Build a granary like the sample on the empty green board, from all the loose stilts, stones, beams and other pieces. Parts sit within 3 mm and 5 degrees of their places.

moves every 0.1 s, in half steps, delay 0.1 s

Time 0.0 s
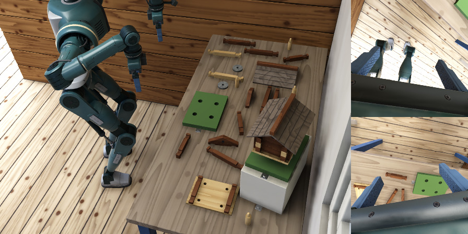C545 R444760567500600499494501600110e376728543 L462770662500600501506501400110e440717733

hold
R500502500
R504510499500502500500
R510526498502506502500e511528494
R515544501505512503500e523548491
R522560505505514503500e531564491
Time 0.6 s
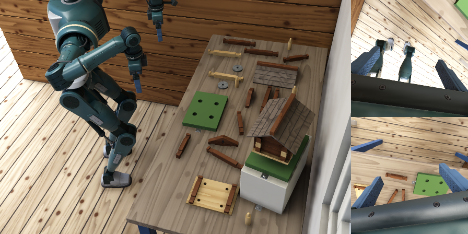C545 R445762567500600500496500600110e377730542 L462770662500600501506501400110e440717733

R530574514505516503500e535572492
R536584525505516503500e547582498
R541586538503516503500e554584504
R547590555501514504500e565584514
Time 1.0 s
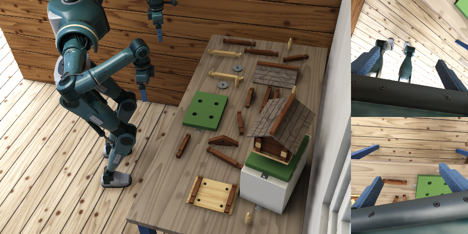C545 R450777569498600504508496600110e385745541 L462769662500600501506501400110e440717733

R550582569500510502500
R548572580498506500500
R545562584496504499500e572566537
R541548583495504495500e566550541
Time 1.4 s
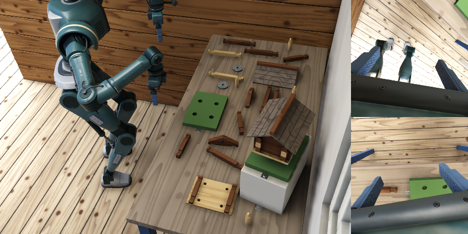C545 R460794582496600505516496599110e400763546 L462770662500600501506501400110e440717733

R535536576495502495500e555538537
R526526564497500495500e547528535
R519516547497500495500e532516524
R510510528
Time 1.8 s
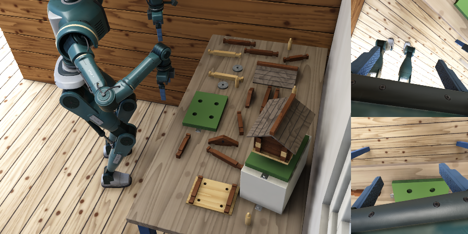C545 R468803598499600501518499598110e412771554 L462770662500600501506501400110e440717733

R505502511
hold
hold
hold
B505499496
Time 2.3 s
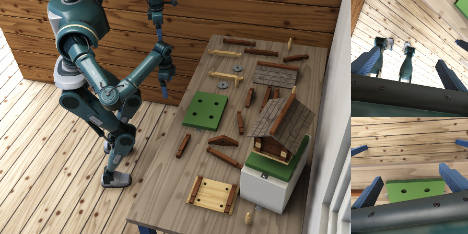C545 R469804601500600500518500598110e414772556 L462770662500600501506501400110e440717733

B513497489
B524495481
B533494474
B542492466
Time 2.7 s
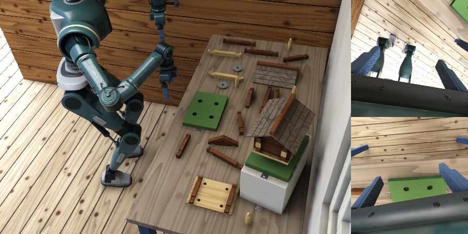C545 R472804598500600500521500598110e416772554 L466769658500600501503501400110e447717730

R502502500 B549489460
B555487455
B560486451
B565485447
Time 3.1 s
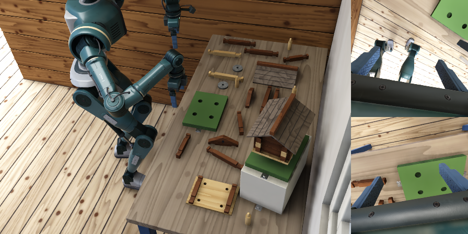C545 R482804582500600500531500595110e422772545 L484770643500600501492501400110e472717716

B568484444
B569484443
B570484443
B568484445
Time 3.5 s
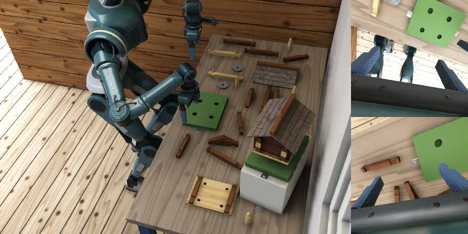C545 R494804558500600500546500589110e429772531 L506770618500600501476501403110e506717692

B565485446
B562486449
B556487454
B549489460
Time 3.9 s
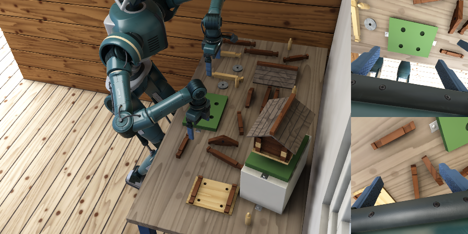C545 R502804533500600500559500580110e433772517 L523770590500600501461501408110e534717664

B541491466
B533493473
B524495480
B515498488
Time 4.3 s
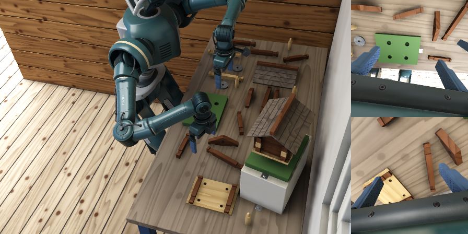C545 R505804516500600500567500574110e435772506 L531770570500600501452501412110e550717642

hold
hold
B496499504
B491498508
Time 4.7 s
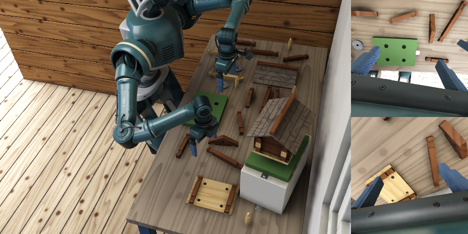C545 R505804513500600500569500573110e435772505 L533770567500600501450501413110e553717638

B492499507
hold
hold
hold
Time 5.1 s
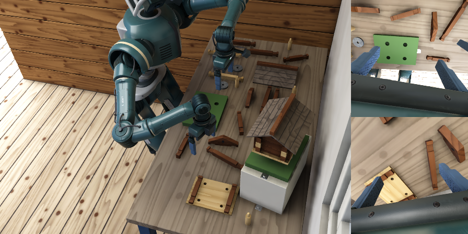C545 R505804515500600500568500574110e434772505 L531769570500600501452501412110e550717641

hold
hold
hold
hold
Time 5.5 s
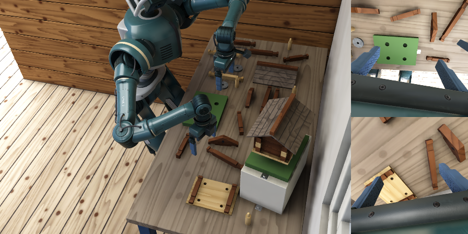C545 R505804514500600500568500574110e435772505 L531770569500600501452501412110e551717641

hold
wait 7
B498500502
B495501504
B494501504
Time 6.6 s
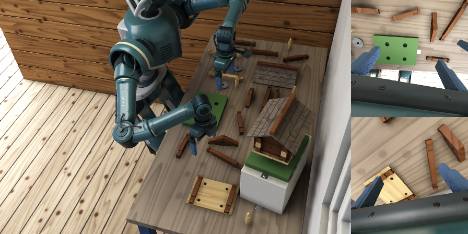C545 R505804515500600500567500574110e435772505 L531770569500600501452501412110e550717641

B496501503
B500500499
B496498498
B490498499
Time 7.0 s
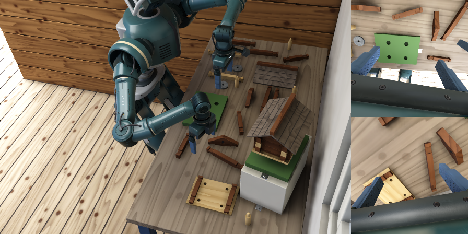C545 R505804516500600500567500574110e434772506 L530770571500600501453501412110e549717643

B490498500
hold
hold
hold
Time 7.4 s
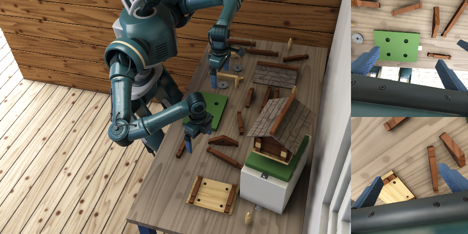C545 R501804517500600500567500574110e431772507 L527769572500600501452501412110e546717644

hold
hold
hold
R500500498500502500460 L502500502500500500460
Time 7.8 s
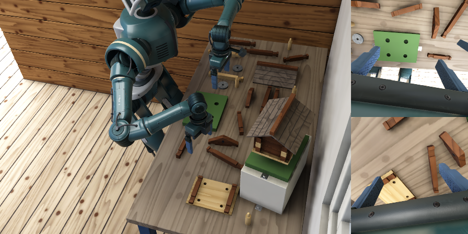C545 R501804517500600500567500574110e431772507 L527770572500600501452501412110e546717644

R499494494503508497460e495488497 L513500505500498500460
R497488486505516497460e484474491 L527502510500496498460
R499486476509526494460e475462489 L545510517499492496460
R499488467510532492460e470468492 L557518524499490496460
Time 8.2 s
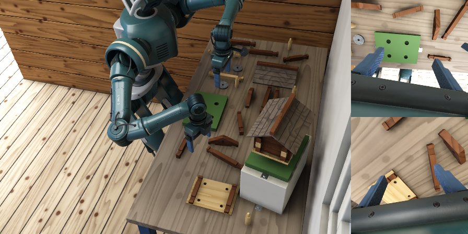C545 R501803515501600502571498570088e429770506 L530770573501600501454501411091e547717645

R502488461512536491461e477482497 L566526529499488496460
R504490460514538491500e482492500 L570530528499488496467
R506490460514536491500e484492500 L570530528499488496500
R507492457512536491500 L570530528499488494500
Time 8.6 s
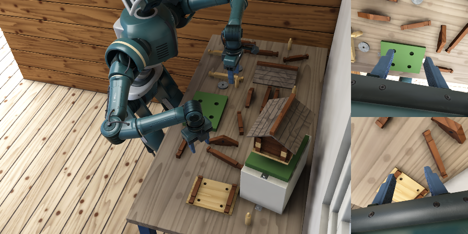C545 R501800508509599510586487550052e424766505 L543775578503600500461501408055e552720652

R509492459512536491500 L568532530499488494500
R511494459512538491500 L570534530499488494500
R511494459512538491500 L570534530499488496500
R513494458512536491500 L568534528499488496500
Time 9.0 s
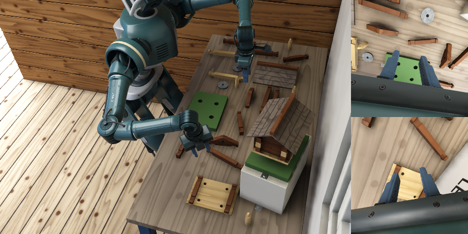C545 R503799499519597515595478524040e422765505 L557781584507600499469502405040e556723659

R515494458512536491500 L570534528499488494500
R518494459512536491500 L570534528499488494500
R518494459510536492500 L568534528499488494500
R518496459512538491500 L568534528499488494500
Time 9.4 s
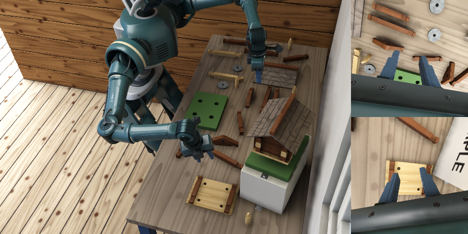C545 R506797491529594518596471496040e422765505 L571788590510599499477502403040e558728665

R520496459512538491500 L568534528499488496500
R520496459512538491500 L568536530501488496500
R522496458510536492500 L568536528499488494500
R522496458512536491500 L568536528499488494500
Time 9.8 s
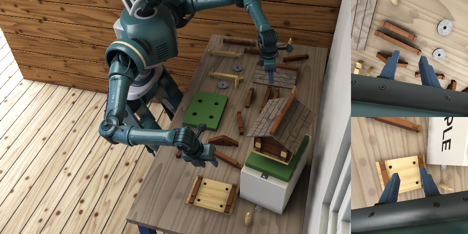C545 R510796482540590517589467468040e424765505 L585796596513599500486502401040e560732668

R522498458512536491500 L568534528499488494500
R524498460512536491500 L568536528499488494500
R524500460510536492500 L566536529499488494500
R524500460510538492500 L564538529499488496500
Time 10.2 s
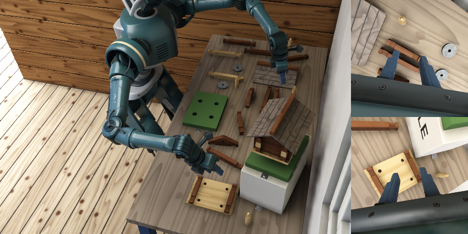C545 R515796474549586514575466443040e427767506 L599803602517599501495502400040e561737670

R526502459512538491500 L563536525499490496500
R526502459512538491500 L558534522499490494500
R526502461512536491500 L545530517499492494500
R526502461512536491500 L530522514499494496500
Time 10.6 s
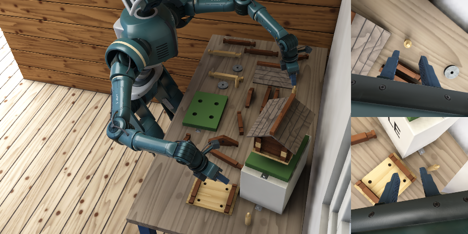C545 R520796465557582507555468422040e430768506 L612811607520598502503501400040e561743668

R528504461512536491500 L514512507
R528506461510538492500 L505504503
R529508465510538492500 L500500500
R529510465512538491500 L500500500
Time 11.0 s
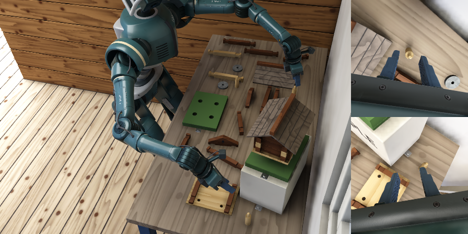C545 R526797457563578498530474408040e436769506 L616814609521598502506500400040e561745668

R530512467512536489500
R530514467510536490500
R528518469510536492500
R528520471512536491500
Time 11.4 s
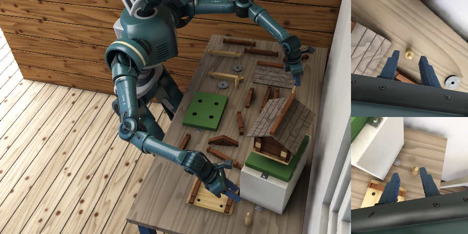C545 R532800450566574488503481402040e441770507 L616814609521598502506501400040e561745668

R527524476512538491500
R526528478512538491500
R519532484510536492500
R516534488510534492500
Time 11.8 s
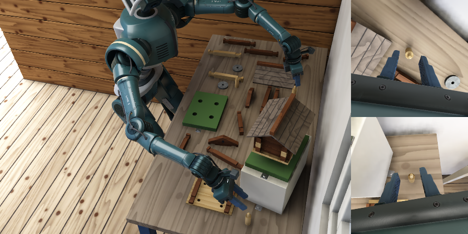C545 R537805445566572477476491403040e447772509 L616814609521598502506501400040e561745668

R508532492509530494500
R505526495507522494500
R500514498503512497500
hold
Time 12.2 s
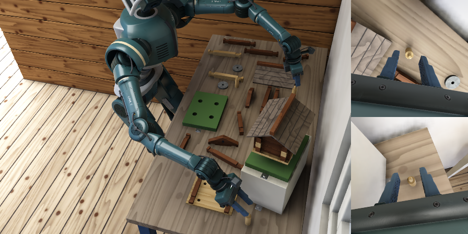C545 R540811443564570468456499410040e449775510 L616814609521598502506501400040e561745668

hold
R500500500
L500504500
L497522497500500502500
L493544495
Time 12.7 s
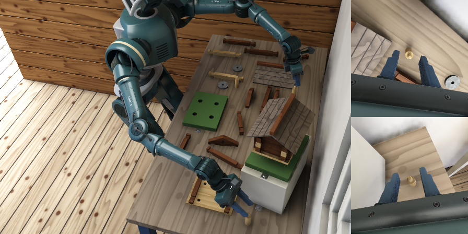C545 R539812443563570467454500411040e449775510 L616814609521598502506500400040e561745668

L493566495
L500574500
L500562500
L500542500
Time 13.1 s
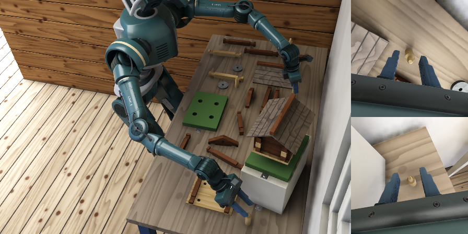C545 R539812443563570467454500411040e449775510 L615826609520598502506501400040e561752665

L500520500
hold
hold
L500500500500500500460
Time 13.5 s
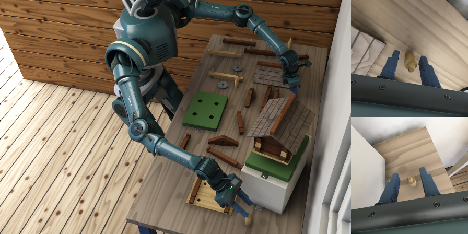C545 R540812443563570467454500411040e449775510 L615832609520598502506501400040e560755664

hold
hold
hold
hold
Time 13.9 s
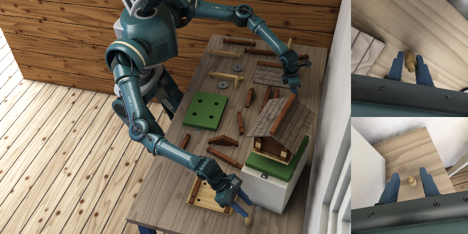C545 R539812443563570467454500411040e449775510 L615832609520598502506501400020e560755664

hold
L500496500e501490496
L494476499
L483452498500498500500
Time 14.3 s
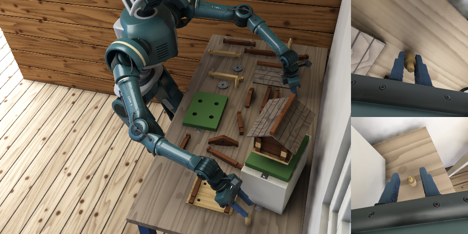C545 R540812443563570467454500411040e449775510 L615832609520598502506501400019e560754664

L453440500
L422440501500496500500
L402450499500496502500
L391460499500496502500
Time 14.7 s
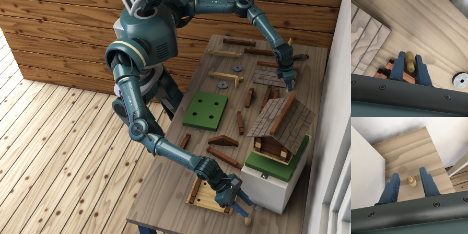C545 R540812443563570467454500411040e449775510 L606821608521598502507500400019e562745671

L387472498500496502500
L383478499500496502500
L383482497502496502500
L383484497502496502500
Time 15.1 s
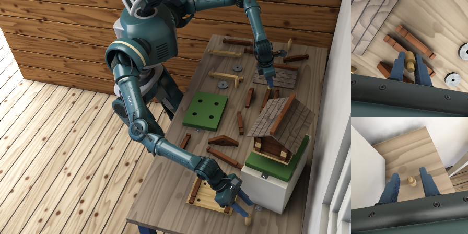C545 R539812443563570467454500411040e449775510 L583814608521598502510500400019e562737677

L383488497500496502500
L381492498500496502500e496482480
L381496498500496502500e493480467
L381498498500496502500e493488461
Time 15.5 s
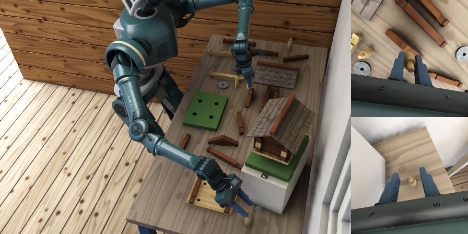C545 R540812443563570467454500411040e449775510 L559811608521598503512501401019e561733676

L381500498500496502500e492494453
L381502500
L381508500500496500500
L385512497500496500500
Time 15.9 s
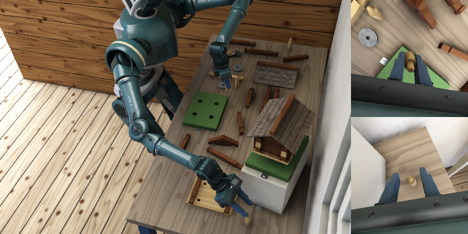C545 R540812443563570467454500411040e449775510 L534811607520598504515501401019e559731666

L385522499500496502500
L393530499500496502500
L420540499
L451544499500498500500
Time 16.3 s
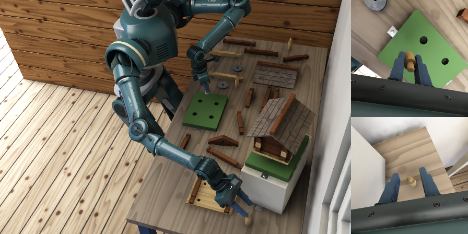C545 R539812443563570467454500411040e449775510 L511815607520598505518501402019e554735649

L480528500
L494510499
hold
L500500500
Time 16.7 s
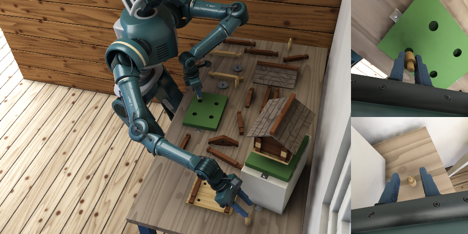C545 R540812443563570467454500411040e449775510 L505821607520598505519501402019e552739642

R500504500 L500502500
R501522504502500500500 L504514501
R501544506 L506526501
R501564504 L506532501500500498500
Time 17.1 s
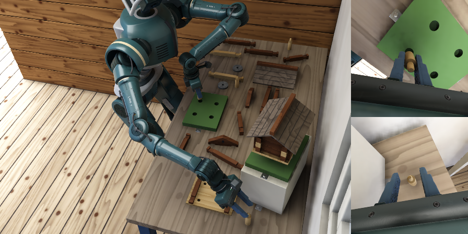C545 R540815443563570468454501411040e449776511 L505823607520598505519501402019e552740642

R502570502 L502532502
R500558500 L500530502
R500540500 L500526500
R500520500 L500518500
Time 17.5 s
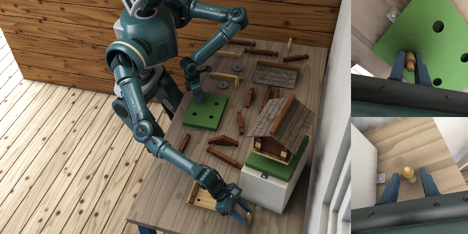C545 R540828443563570468454501411040e452780513 L505829607521598504519500402019e552744641

hold
hold
hold
R500500498500500500460 L500504500500500500514
hold
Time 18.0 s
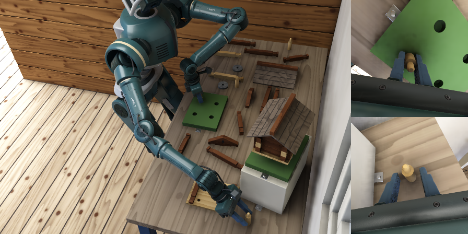C545 R540829444563570468454501411040e453780514 L505830607521598505519501402019e551745641

hold
hold
hold
hold
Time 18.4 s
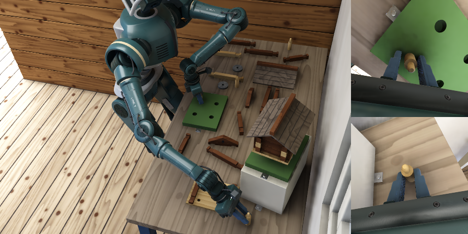C545 R540829443563570468454501411019e453780514 L505830607521598505519501402033e551745641

R497490503500498500500 L500494500
R490472508500496500500 L500482500
R471456525500490500500 L500460498
R452452550502482500500 L500442500
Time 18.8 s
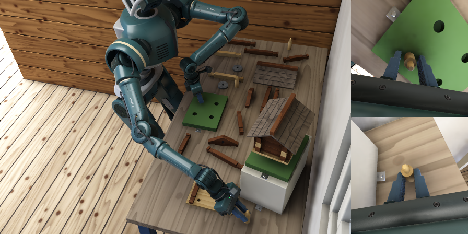C545 R538825445564570469456500410019e450780513 L505828607521598504519500402033e551744641

R437452569502478500500 L503438503498500502500
R436456580502476500500 L508448510499498504500e510462528
R441458587502476500500e395474497 L521464522499496504500
R444460592502476500500 L539480538499496506500
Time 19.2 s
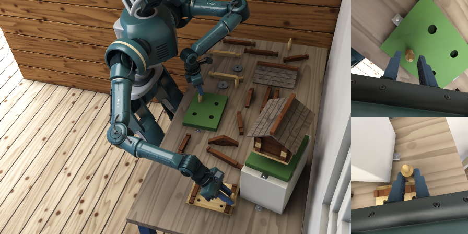C545 R526815459568570478470500405019e427778509 L507816608519598504520500402033e553737646

R450464597502474502500 L550494550498496511535
R454464598502474500500 L555500555498494511500
R457464602502476500500 L555506555498492509500
R459464603502476500500 L557510555498492509500
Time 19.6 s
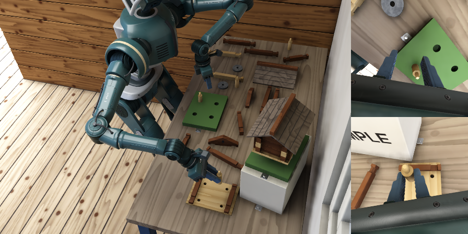C545 R516807478571570490487500401019e409768509 L517815619512599503523500403052e560734663

R465468604502476500500 L555514555498494511500
R470470607502476500500 L556516557498494511500
R477470608500476500500 L551522554498494509500
R481472609500476500500 L548528549498494509500
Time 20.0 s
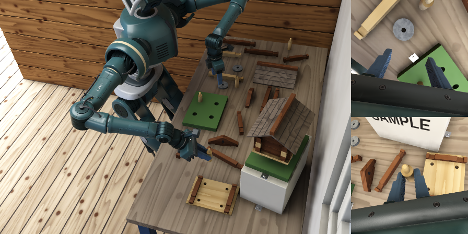C545 R509800501571570503504500400019e398749510 L528818630505600502528500404068e562737687

R485476610502476500500 L539532537497496507500e489512562
R488480611502476500500 L524532523499496504500e494512536
R494482614502476500500 L510522510498498502500
R499486615500476500500 L503512503500498502500
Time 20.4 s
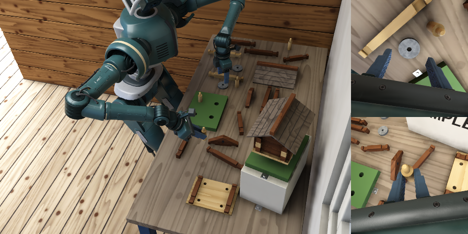C545 R506796524569571514520500402019e396736512 L534824637500600500531500405068e560740701

R505492618500474500500
R509498615500474500500 L500500500
R515506613502476500500
R520514610500476500500e566656502
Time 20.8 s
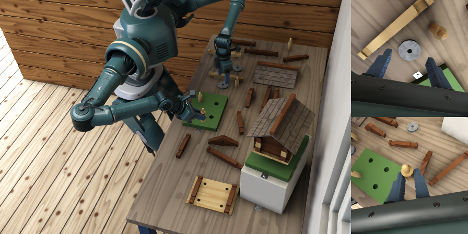C545 R507795547566571526537500407019e399751510 L535825637499600500531500405068e560741702

R526526609500476500500
R531538602500474500500
R531556587500476500500
R529574567500476498500
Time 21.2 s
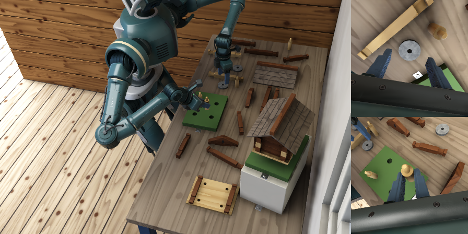C545 R513802569560571537553500415019e415780512 L535825637500600500531500405068e560741702

R521580549500480498500
R511568524500484500500
R505548511500490500500
R500522502
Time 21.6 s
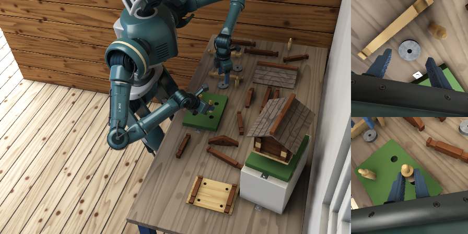C545 R517817577555571545564500423019e422792518 L535825637500600500531500405068e560741702

hold
R500500498
hold
R500508498 L500508500
R501522496 L498520498
